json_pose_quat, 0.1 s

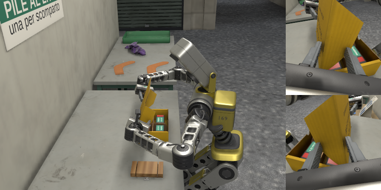R 382 -35 145, -41 89 -21, 83 46 31, 53. L 331 193 144, 2 -98 -22, -95 5 -31, 52. Base. Camera -86 1476 933, 28 -86 -43, -96 -29 -4
{"right": {"position": [0.382, -0.035, 0.145], "rotation": [0.467, -0.310, -0.714, -0.419], "gripper": 0.053}, "left": {"position": [0.331, 0.193, 0.144], "rotation": [0.361, 0.462, -0.628, 0.512], "gripper": 0.052}, "base": [0.000, 0.000, 0.000]}

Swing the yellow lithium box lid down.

{"right": {"position": [0.369, -0.037, 0.133], "rotation": [0.397, -0.255, -0.750, -0.464], "gripper": 0.052}, "left": {"position": [0.318, 0.190, 0.133], "rotation": [0.283, 0.416, -0.674, 0.540]}}
